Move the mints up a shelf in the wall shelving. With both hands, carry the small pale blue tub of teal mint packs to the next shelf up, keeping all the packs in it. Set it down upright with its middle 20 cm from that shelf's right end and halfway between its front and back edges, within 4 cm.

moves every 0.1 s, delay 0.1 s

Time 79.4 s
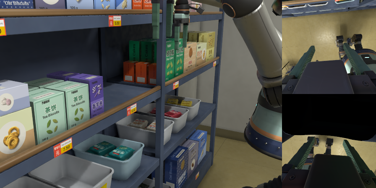C516 R547538571500600500550500587080e615497572 L517517472500600500550500586080e558491425

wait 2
L498501498
L496503494502499501500
L493505490503498502500
L491506486504497502500
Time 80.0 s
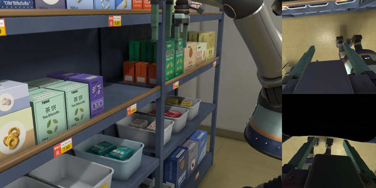C516 R547538571500600500550500587080e615497572 L516518470499600502550499587080e558492423

L489508484505496502500
L487511481506496503500
L485514479506496504500e497518472
L485516478507495504500e497523470
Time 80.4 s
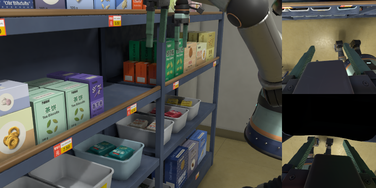C516 R547538571500600500550500587080e615497572 L511522463495599510545494589080e558496414

L484519478508495504500
L484522478510496505500
L485524480511496506500
L485527483511496506500
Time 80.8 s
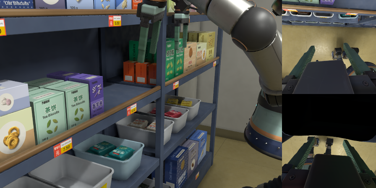C516 R547538571500600500550500587080e615497572 L504531454487597523540484590080e557507401

L486527488511496506500
L487528491513497506500
L489527496514497507500
L491525501514498508500
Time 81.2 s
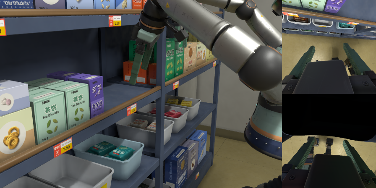C516 R547538571500600500550500587080e615497572 L498543449477589539537471588080e558525388

L493524506513498508500
L494529509511499506500
L497540511505502504500
L501547513499504502500e498537503
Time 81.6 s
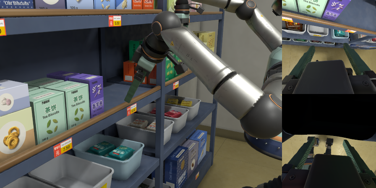C516 R547538571500600500550500587080e615497572 L495556452467578554539459583080e559547382

L505545516496506500500e496532506
L507539520496507500500e494523508
L509536522496508501500e495521508
L510531523497508502500e494521510
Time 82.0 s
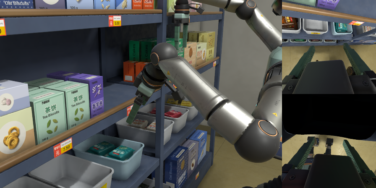C516 R547538571500600500550500587080e615497572 L497575460471580553547464581080e558561384

L510525523497508502500e494517509
L510521522498508502500e494514509
L509516519499507501500e495512508
L508511516499506501500e496508506
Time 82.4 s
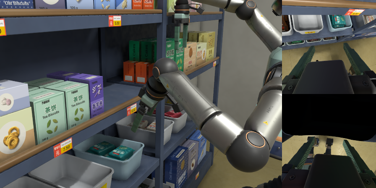C516 R547538571500600500550500587080e615497572 L502585470475581553558469575080e555569388

L506508512499504501500e497506505
L504505508500502501500e498505504
L502502504500501500500
hold
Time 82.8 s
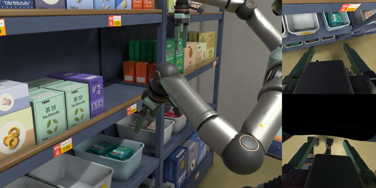C516 R547538571500600500550500587080e615497572 L504588475477581553562470572080e554572390

hold
hold
R500502500 L500502499
R500508500e500508500 L500508500e501508500
R500516500e500517500 L500516500e500517500
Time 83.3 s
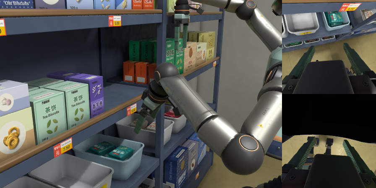C516 R547539571500600500550500587080e615497572 L504589475477581553562470572080e554572390

R500523500e500522500 L500523500e501523500
R500526500e501522502 L500526500e502524499
R500525500e501521502 L500525500e502523499
R500522500e500520501 L500522500e501521500
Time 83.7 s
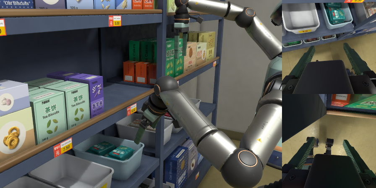C516 R547549571500600500550500587080e616505573 L504599475477581553562470572080e554581390

R500519500e500519500 L500519500e500519500
R500518500e500519500 L500519500e500519500
R500517500e500519499 L500518500e500518500
R500513500e499519497 L500513500e498517500
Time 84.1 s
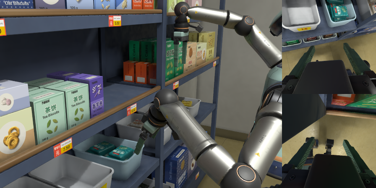C516 R547558571500600500550500587080e616514573 L504608475477581553562470572080e554590390

R500506500e499512497 L500506500e498510500
hold
hold
hold
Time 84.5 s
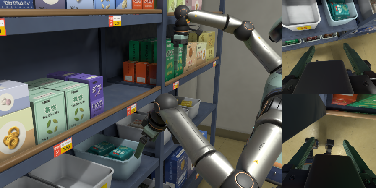C516 R547560571500600500550500587080e615519572 L504610475477581553562470572080e554594390

hold
R502507501500504500496 L500503507500500502496
R503515502500508501488e507503514 L499506515499499503488
R503521503500512501500 L499509523498498504500
R504526503499515502491 L498511528498497505489
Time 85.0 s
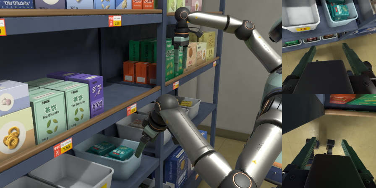C516 R547563571500600501555500584068e617519574 L504612478475581553562472573071e552595392

R505530503499517502500e512503519 L498513531498497506500
R506531504499518502490e510506520 L498513533498497506491
R505531503499518502500e508509520 L498513533498497506500
R505530502499518502491e507508517 L498512532498497506491
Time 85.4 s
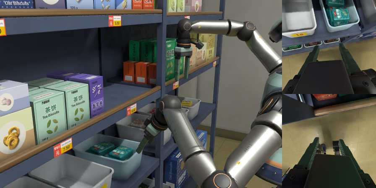C516 R549575573497600500574502567051e621521582 L503617491466580549561479577051e546602403

R506531503499518502500 L498512533498497506500
R506532504500518501491 L498513534497497506491
R506530504500518501500e504509513 L498513533498497506500
R505531503499518502490e504514517 L498513533498497506492
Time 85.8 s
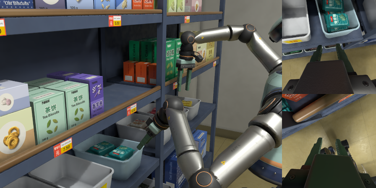C516 R552589574494600501589505545033e625523588 L502622505457579544559488580034e541609417

R505531504499518502500e504511513 L498513532498497506500
R506531504499519502493e503511511 L498513533498497506493
R506530503500518502500e502515514 L498512533498497506500
R506531503500518502500e501515513 L498512533497497506500
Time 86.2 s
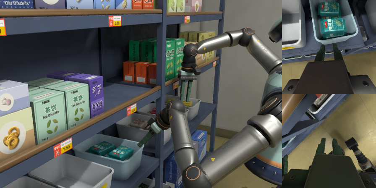C516 R554602576492600502598508519017e626529594 L502627520448576540556495583019e540613432

R505532504499518502500e500513510 L498512533498497507500
R506531504499518502500e500515510 L498513532498497507500
R506530504500518502500e500516510 L498512532498497506500
R506531503500518502500e499518510 L498512533498498506500
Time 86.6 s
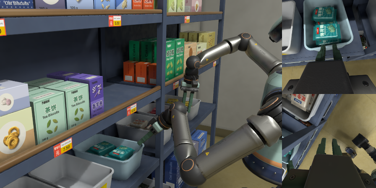C516 R557616577489599503599511492017e626535599 L501633534439572534552503585019e541616447

R506531503499518502500e498520510 L498512533498498506500
R506530504499518502500e499520510 L499512532498497506500
R505528504500516501500e498517507 L499511530498497505500
R505524503500514501500e498516506 L499509525498498505500
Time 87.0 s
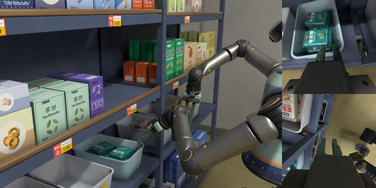C516 R559629579488599506593513466017e626543603 L500638549432567529548511587019e544616462

R504518502500511501500e499514505 L499507518499499504500
R502512501500508501500e500511504 L499504513500499502500
R501506500 L500503507500499501500
hold
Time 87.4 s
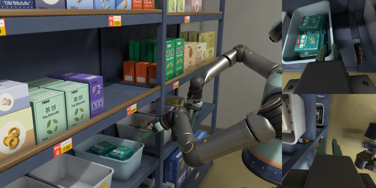C516 R561637579488599508586515450017e625549605 L500641557427564526544515588019e547615471

hold
hold
hold
R500497502 L497502503500501500500
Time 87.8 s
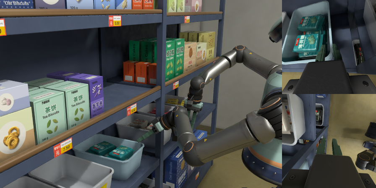C516 R561638580487599508585515450017e625550606 L500641558427563526544515588019e547615472

R501495504 L495505505
R501495504 L494510505
L493514503
L494513501
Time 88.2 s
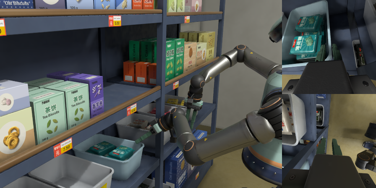C516 R561636581487599508585515450017e627549606 L498645560427563526545515588019e548615473

L496508501
L498504501
hold
hold
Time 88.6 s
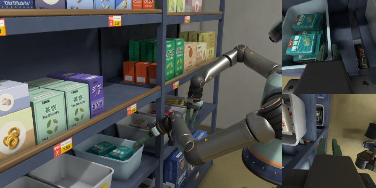C516 R561636581487599508585515450017e627549606 L496648560427563526545515588019e548615473

L500500500500500500481
hold
hold
hold
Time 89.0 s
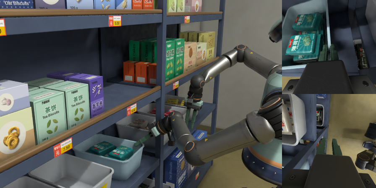C516 R561636581488599508585515450017e627549606 L496648560427563526545515588004e548615473

L501499499
L503497497499501499500
L505494495498501497500
L511494491496502494500
